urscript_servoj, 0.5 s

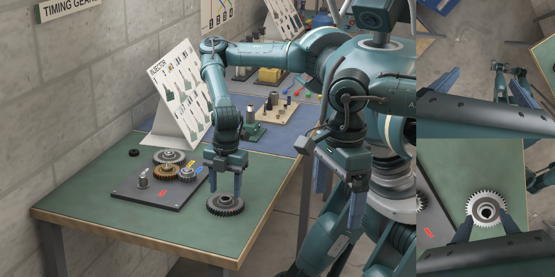R joints 88 40 -108 120 -101 74 35, 357 -132 52, 0 0 -100, -74 68 0, 57. L joints 0 112 17 124 117 -91 38, 317 344 287, 0 0 -100, 0 -100 0, 110. Torso joints 409. Base. Camera 767 1049 789, -27 -87 -42, -96 29 0
servoj([1.5295, 0.7027, -1.8816, 2.1008, -1.7708, 1.2974, 0.6033]) # right
rq_move(122) # right
servoj([-0.0044, 1.9508, 0.3021, 2.1693, 2.0485, -1.5864, 0.6622]) # left
rq_move(0) # left
set_torso([0.409])
set_base([0.000, 0.000, 0.0000])

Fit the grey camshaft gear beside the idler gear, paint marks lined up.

servoj([1.4889, 0.6831, -1.9035, 2.0718, -1.8154, 1.2754, 0.6095]) # right
rq_move(215) # right
set_base([0.000, 0.000, 0.0001])
